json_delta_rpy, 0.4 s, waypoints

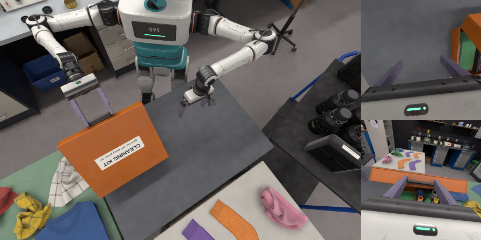R 594 -164 1155, 75 56 -34, 60 -80 0, 90. L 452 210 1012, 9 -11 -99, 60 -79 14, 128. Base. Camera 864 147 1849, -39 1 -92, -8 100 5

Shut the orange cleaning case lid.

{"right": {"position": {"x": -22.7, "y": -17.8, "z": -28.0}, "rotation": {"roll": -0.8, "pitch": 1.1, "yaw": 0.5}, "grip": 0.65}, "left": {"position": {"x": 0.0, "y": -0.4, "z": 0.0}, "rotation": {"roll": 0.1, "pitch": 0.0, "yaw": 0.0}}}
